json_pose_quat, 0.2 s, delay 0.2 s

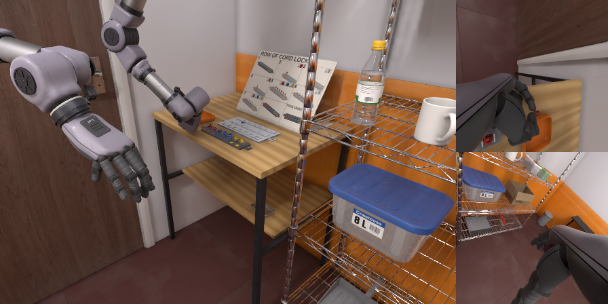R 167 -271 969, 0 0 -100, 100 0 0, 96, tips 15 -12 123, 26 105 124, 5 106 125, -16 106 122, -40 102 103. L -32 379 857, -31 93 -18, 39 29 87, 0, tips 15 -37 109, 21 -53 110, 5 -44 68, -12 -41 60, -27 -39 54. Base. Camera 528 -640 1273, -32 83 -45, 94 35 -1
{"right": {"position": [0.167, -0.271, 0.969], "rotation": [0.000, -0.707, -0.707, 0.000], "gripper": 0.096, "thumb": [0.015, -0.012, 0.123], "index": [0.026, 0.105, 0.124], "middle": [0.005, 0.106, 0.125], "ring": [-0.016, 0.106, 0.122], "little": [-0.040, 0.102, 0.103]}, "left": {"position": [-0.032, 0.379, 0.857], "rotation": [0.251, -0.061, -0.764, -0.591], "gripper": 0.000, "thumb": [0.015, -0.037, 0.109], "index": [0.021, -0.053, 0.110], "middle": [0.005, -0.044, 0.068], "ring": [-0.012, -0.041, 0.060], "little": [-0.027, -0.039, 0.054]}, "base": [0.000, 0.000, 0.000]}

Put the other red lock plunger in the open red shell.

{"left": {"position": [-0.032, 0.385, 0.861], "rotation": [0.189, 0.036, -0.709, -0.678], "thumb": [0.016, -0.041, 0.107], "index": [0.021, -0.050, 0.108], "middle": [0.005, -0.044, 0.069], "ring": [-0.011, -0.041, 0.060]}}
